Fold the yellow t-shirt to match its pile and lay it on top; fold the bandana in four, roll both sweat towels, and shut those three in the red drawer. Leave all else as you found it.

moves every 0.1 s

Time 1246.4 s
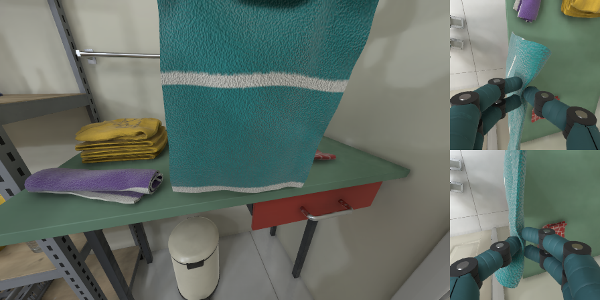C525 R529470305495596527484473595001t500487646i512505646m488505646e601438273 L495470299495596528484472595001t500507645i512489646m488489646e425415265 E500524

hold
hold
hold
hold
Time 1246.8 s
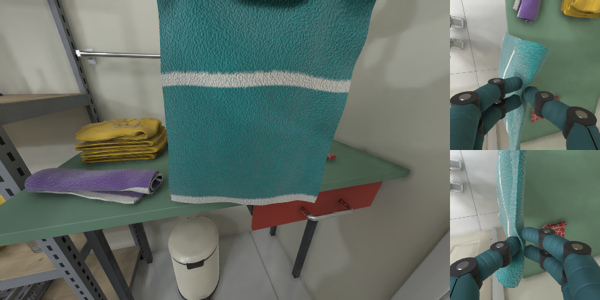C525 R529470305495596527484473595001t500487646i512505646m488505646e601438273 L495470299495596528484472595001t500507645i512489646m488489646e425415265 E500524

hold
hold
hold
hold
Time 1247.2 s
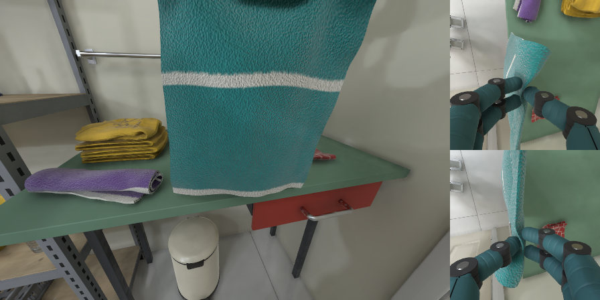C525 R529470305495596527484473595001t500487646i512505646m488505646e601438273 L495470299495596528484472595001t500507645i512489646m488489646e425415265 E500524

hold
hold
hold
hold
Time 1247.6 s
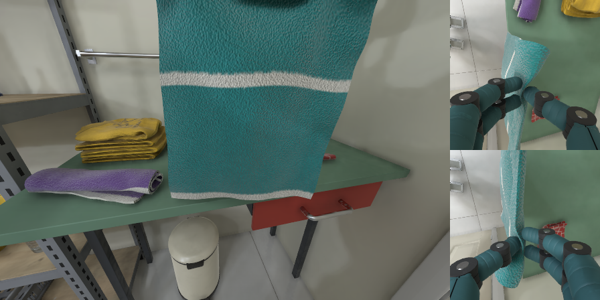C525 R529470305495596527484473595001t500487646i512505646m488505646e601438273 L495470299495596528484472595001t500507645i512489646m488489646e425415265 E500524

hold
R501510502 L499511501
R501521503 L499521502
R501526503 L499526503
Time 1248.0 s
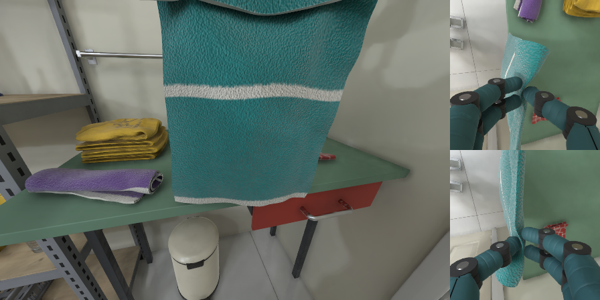C524 R529475306495596527484473595001t500487646i512505646m488505646e601440274 L495474299495596528484472595001t500507645i512489646m488489646e425417266 E500524

R501525503 L499525503
R501525502 L499525502e500506505
R500525502 L499525502
R501525502 L499525502
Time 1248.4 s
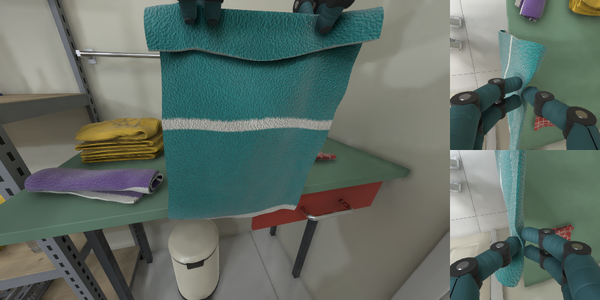C524 R529485306495596527484473595001t500487646i512505646m488505646e603445275 L495485300495596528484472595001t500507645i512489646m488489646e425420269 E500524

R501525503 L499526503
R501526503 L499526503
R500525503 L498526502
R500525502 L499525501
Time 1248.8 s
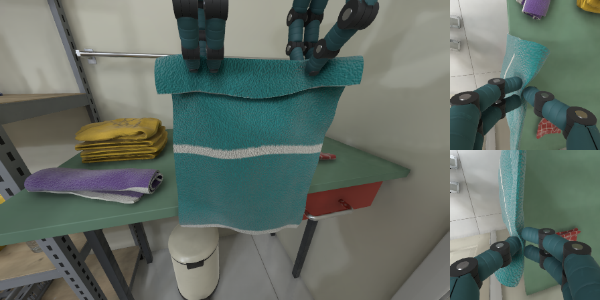C525 R529496308495596527484473595001t500487646i512505646m488505646e604450276 L494495301495596528484472595001t500507645i512489646m488489646e425424272 E500524

R500524502 L499524502
R501515501 L499515502e501504503
R501506501e502500499 L499506500
hold
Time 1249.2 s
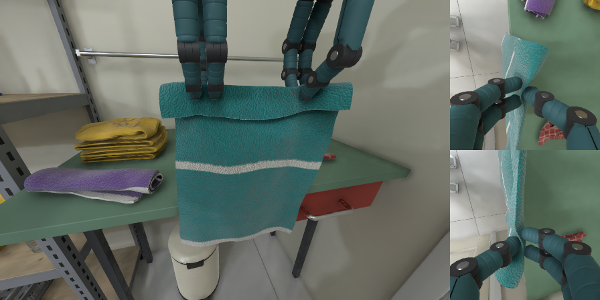C525 R529502308495596527484473595001t500487646i512505646m488505646e604453277 L494502302495596528484472595001t500507645i512489646m488489646e426426274 E500524

hold
hold
hold
hold
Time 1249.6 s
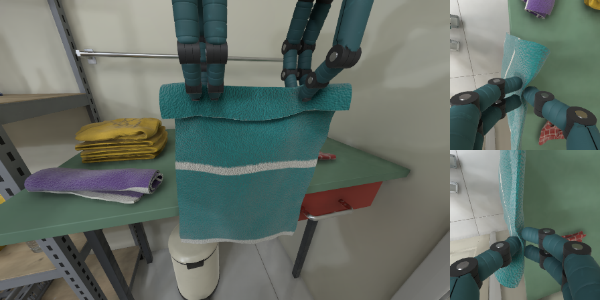C525 R529502308495596527484472595001t500487646i512505646m488505646e604453277 L494502302495596528484472595001t500507645i512489646m488489646e426426274 E500524

B502500500
B510501501
B523501503
B538502505
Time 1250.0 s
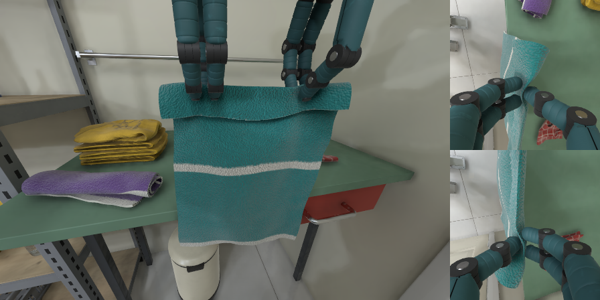C524 R529502308495596528484472595001t500487646i512505646m488505646e604453278 L494502302495596529484471594001t500507645i512489646m488489646e426427275 E500524

L499503506 B549503506
B557503507
B559503507
B558503507
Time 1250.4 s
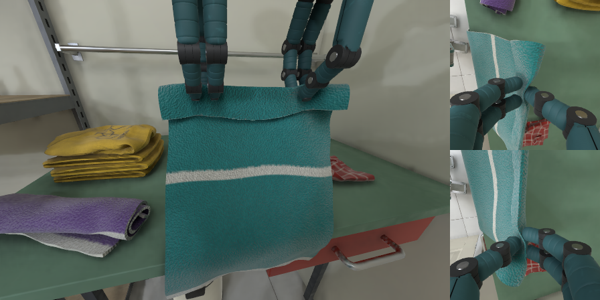C525 R529502308495596527484472595001t500487646i512505646m488505646e604453277 L494502302495596528484472595001t500507645i512489646m488489646e426426273 E500524

B553503507
B544502506
B531502504
B517501502
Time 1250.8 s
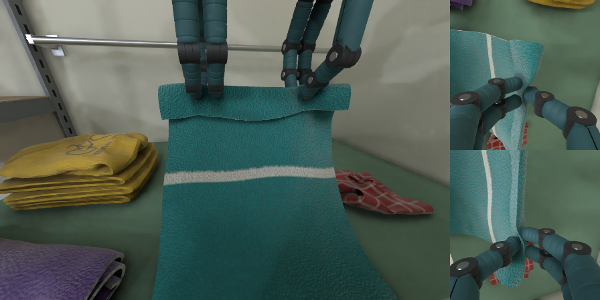C525 R529502308495596527484473595001t500487646i512505646m488505646e604453276 L494502302495596527484472595001t500507645i512489646m488489646e426426273 E500524

hold
hold
hold
hold
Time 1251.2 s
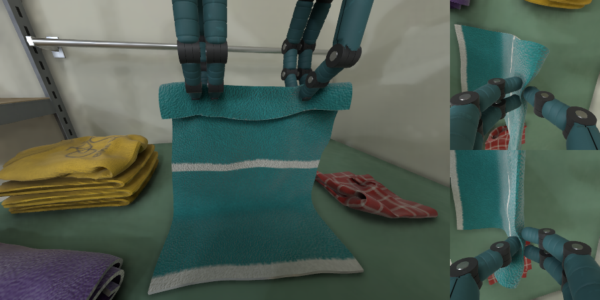C524 R529502308495596527484472595001t500487646i512505646m488505646e604453277 L494502302495596528484471595001t500507645i512489646m488489646e426427274 E500524

hold
hold
hold
R501500499
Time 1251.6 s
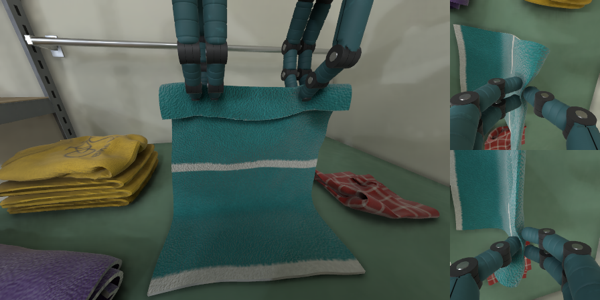C525 R529502308495596527484472595001t500487646i512505646m488505646e604453277 L494502302495596528484472595001t500507645i512489646m488489646e426427274 E500524

hold
hold
R500500500 L500500500
hold
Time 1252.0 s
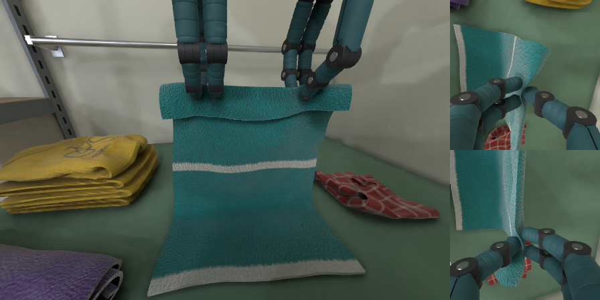C525 R529502308495596527484473595001t500487646i512505646m488505646e604453277 L494502302495596528484472595001t500507645i512489646m488489646e426426274 E500524

hold
hold
hold
hold
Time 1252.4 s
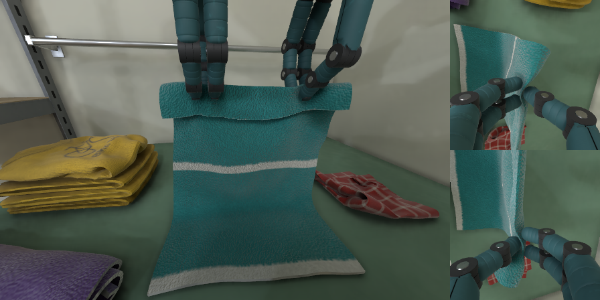C525 R528502308495596527484472595001t500487646i512504646m488505646e604453277 L494502302495596528484472595001t500507645i512489646m488489646e426426274 E500524

hold
hold
hold
hold
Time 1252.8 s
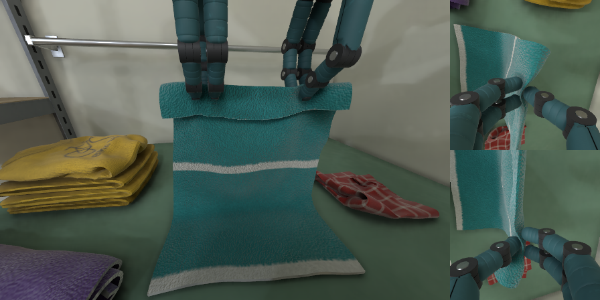C525 R528502308495596527484472595001t500487646i512504646m488505646e604453277 L494502302495596528484472595001t500507645i512489646m488489646e426426274 E500524

hold
hold
hold
R500504504500501500500 L499504505500501500500
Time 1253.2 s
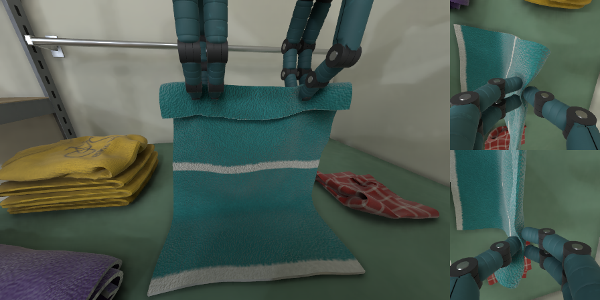C525 R528502308495596527484472595001t500487646i512504646m488505646e604453277 L494502302495596528484472595001t500507645i512489646m488489646e426426274 E500524

R499507507 L497507510
R499509509500501500500 L497509512500501500500
R500508510500502500500 L497508512500501500500
R500508509 L497508511499502500500
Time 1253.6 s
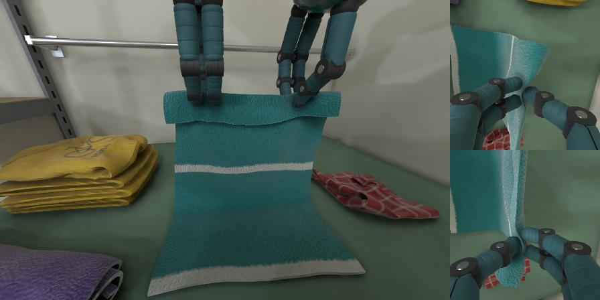C525 R528505311495596527486472595001t500487646i512505646m488505646e603455278 L494505306496596528486472595001t500507645i512489646m488489646e426429275 E500524

R499509509500501500500 L497508511
R499509510500502500500 L497509512500501500500
R499509510 L497509512
R500509510500501499500 L498509512500501500500
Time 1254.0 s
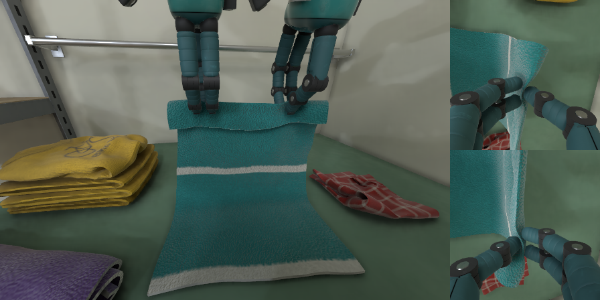C525 R527509315496596527488473595001t500487646i512505646m488505646e601457279 L493508311497596527488472595001t500507645i512489646m488489646e425432277 E500524

R500509510 L498509511
R500509511 L498509511
R500509511 L498509512
R500509511 L498509512
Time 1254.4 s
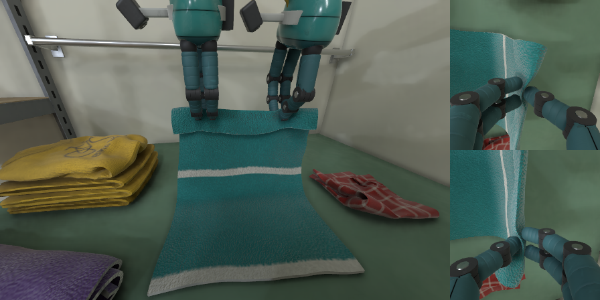C525 R527512320497596527488473595001t500487646i512505646m488505646e599459281 L492511316497596527488473595001t500507645i512489646m488489646e426436278 E500524

R499509511 L497509511
R499509512 L497509511e502504502
R500509512 L498510511
R500509511 L499509511
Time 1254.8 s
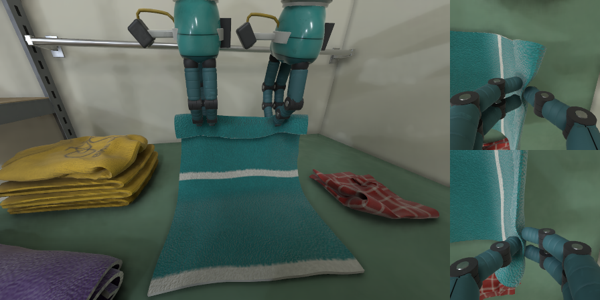C525 R526516325497596527488473595001t500487646i512504646m488505646e597461282 L492515320497596527488473595001t500507645i512489646m488489646e427438279 E500524

R499510510 L498510511
R499510511 L498510511
R500510511 L498510511
R500510510 L498510511
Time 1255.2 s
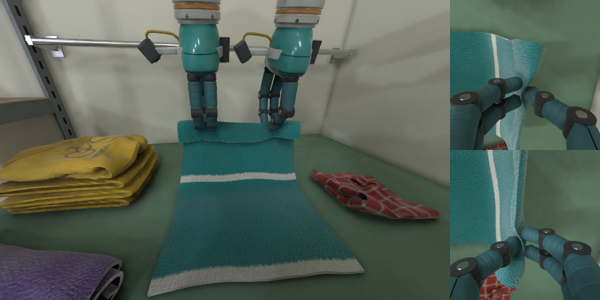C525 R526520329497596527488473595001t500487646i512504646m488505646e596464283 L491519325497596527488473595001t500507645i512489646m488489646e427441281 E500524

R500509510 L498510510
R499510511 L498511510
R499510511 L498511511
R499511510 L498511511
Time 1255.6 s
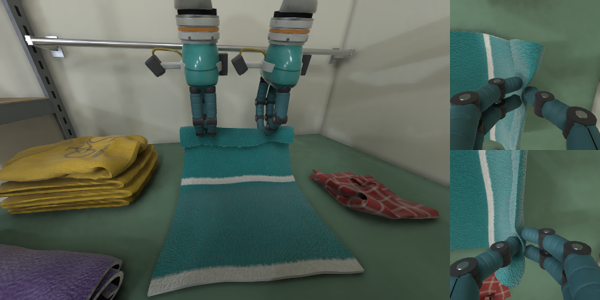C525 R525524334497596527488473595001t500487646i512504646m488505646e593466284 L490523329497596527488473596001t500507645i512489646m488489646e428445283 E500524

R500511510501500500500 L498510510501500500500
R500511510502500501500 L498510510502500500500
R499510510503500501500 L499509510503500501500
R500510510503500500500 L499509510503500501500
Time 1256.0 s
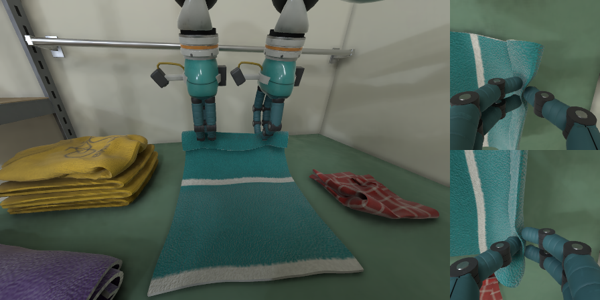C525 R525528338496595530489470595001t500487645i512504646m488505646e592469285 L490527334497595529489470595001t500507645i512489646m488489646e430448284 E500524

R500510510504500500500 L498510510504500500500
R499511509505500501500e500504500 L498511509505500500500e503502501
R499513508507500501500e502504499 L498512507507500501500
R500513507509500501500 L499512506509500501500
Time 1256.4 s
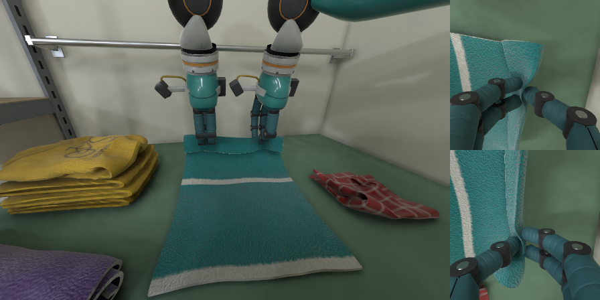C525 R524532342495593537489463592001t500487645i512504646m488505646e592471285 L489531337496593537489463592001t500507645i512489646m488489646e431449284 E500524

R501513505511500501500 L500513505511500501500
R501512503512500501500 L500513503511500501500
R500512501512500501500 L500513501511500501500
R500513499511500501500 L500513499512499501500
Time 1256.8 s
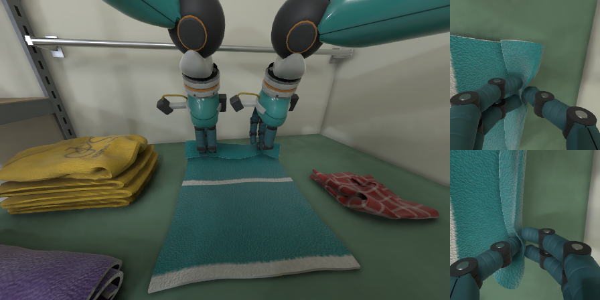C525 R524537344494585552490448585001t500487645i512505646m488505646e595475284 L489536339494586551490449585001t500507645i512489646m488490646e432451285 E500524

R501513497511500502500 L500512497512499501500
R501512496511500502500 L500512496511500501500
R501512495511500501500 L500512495510500502500
R501512493510500501500 L500512492509500502500
